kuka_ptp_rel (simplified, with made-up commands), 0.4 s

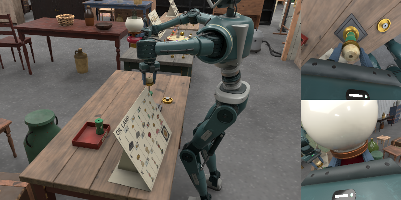R joints 96 28 -125 55 -141 -57 -117, 657 -81 401, 27 96 -1, 96 -27 1, 53. L joints 92 47 -107 116 -96 75 29, 398 180 209, 0 0 -100, -65 -76 0, 51. Torso joints 437. Base. Camera -212 1355 805, 40 -78 -48, -89 -46 1

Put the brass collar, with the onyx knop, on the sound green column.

R: GRIP(50.0)
L: PTP_REL {A1 -0.57, A2 -0.14, A3 -0.21, A4 -0.34, A5 -0.56, A6 -0.43, A7 -0.05}
L: GRIP(47.5)
